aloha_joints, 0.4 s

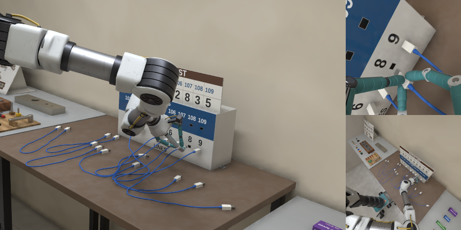R joints 77 54 -118 108 6 -50 -79, 686 -239 78, 76 0 -65, -65 0 -76, 6, tips 0 -4 196, 11 4 198, -11 4 198. Torso joints 453. Base. Camera -511 -1253 646, 72 64 -28, 68 -73 7
[1.351, 0.942, -2.051, 1.893, 0.107, -0.877, -1.371, 0.03, 0.000, -0.004, 0.196, 0.011, 0.004, 0.198, -0.011, 0.004, 0.198, 0.453, 0.000, 0.000, 0.000]

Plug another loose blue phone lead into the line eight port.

[1.340, 0.937, -2.049, 1.867, 0.091, -0.846, -1.370, 0.05, 0.000, 0.001, 0.194, -0.015, -0.002, 0.187, 0.015, -0.002, 0.187, 0.453, 0.000, 0.000, 0.000]
